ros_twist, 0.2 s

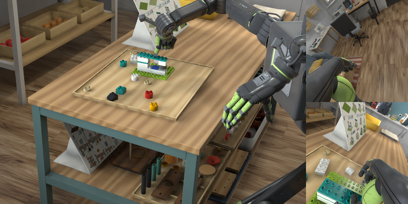R 400 -537 95, 18 -17 -97, -52 -85 5, 29, tips 15 16 108, 16 75 108, 6 43 74, -10 41 66, -21 39 60. L 356 354 294, 0 0 -100, -100 0 0, 96, tips 15 12 123, 21 -106 124, 4 -106 125, -13 -107 122, -28 -104 102. Base. Camera 817 1325 912, -19 -85 -49, -98 19 4

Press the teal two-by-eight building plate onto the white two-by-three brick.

right_twist: {linear: {x: 0.173, y: -0.108, z: -0.006}, angular: {x: 0.18, y: -0.15, z: 0.07}}
right_gripper: {position: 0.026}
right_thumb: {thumb_x: 0.002, thumb_y: 0.008, thumb_z: -0.003}
right_index: {index_x: 0.000, index_y: 0.000, index_z: 0.000}
right_middle: {middle_x: 0.000, middle_y: 0.000, middle_z: 0.000}
right_ring: {ring_x: 0.000, ring_y: 0.000, ring_z: 0.000}
right_little: {little_x: 0.000, little_y: 0.000, little_z: 0.000}
left_twist: {linear: {x: 0.002, y: 0.002, z: -0.001}, angular: {x: 0.00, y: 0.00, z: 0.00}}
left_gripper: {position: 0.096}
left_thumb: {thumb_x: 0.000, thumb_y: 0.000, thumb_z: 0.000}
left_index: {index_x: 0.000, index_y: 0.000, index_z: 0.000}
left_middle: {middle_x: 0.000, middle_y: 0.000, middle_z: 0.000}
left_ring: {ring_x: 0.000, ring_y: 0.000, ring_z: 0.000}
left_little: {little_x: 0.000, little_y: 0.000, little_z: 0.000}
cmd_vel: {linear: {x: 0.000, y: 0.000}, angular: {z: 0.00}}
